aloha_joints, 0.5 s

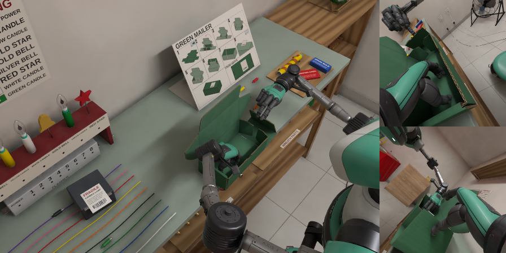R joints 21 45 10 77 127 -99 -89, 452 -327 126, 19 73 -66, -2 67 74, 90, tips 15 -5 123, 24 101 126, 6 100 125, -9 41 66, -22 39 59. L joints 98 6 -112 67 -47 46 118, 488 -129 17, 1 0 -100, 22 97 0, 55, tips 14 -12 124, 24 -83 125, 6 -80 125, -10 -41 65, -21 -39 58. Torso joints 220. Base. Camera 221 587 1142, 33 -55 -76, -86 -51 0
[1.714, 0.102, -1.956, 1.176, -0.822, 0.798, 2.054, 0.58, 0.014, -0.012, 0.124, 0.024, -0.083, 0.125, 0.006, -0.080, 0.125, -0.010, -0.041, 0.065, -0.021, -0.039, 0.058, 0.368, 0.782, 0.180, 1.350, 2.224, -1.729, -1.548, 0.94, 0.015, -0.005, 0.123, 0.024, 0.101, 0.126, 0.006, 0.100, 0.125, -0.009, 0.041, 0.066, -0.022, 0.039, 0.059, 0.220, 0.000, 0.000, 0.000]

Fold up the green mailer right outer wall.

[1.694, 0.096, -1.964, 1.159, -0.828, 0.798, 2.039, 0.56, 0.015, -0.013, 0.124, 0.024, -0.081, 0.125, 0.006, -0.082, 0.125, -0.010, -0.041, 0.064, -0.021, -0.039, 0.058, 0.409, 0.736, 0.166, 1.139, 2.253, -1.855, -1.672, 1.00, 0.016, -0.013, 0.120, 0.024, 0.100, 0.126, 0.006, 0.100, 0.125, -0.009, 0.041, 0.066, -0.021, 0.039, 0.059, 0.219, 0.000, 0.000, 0.000]
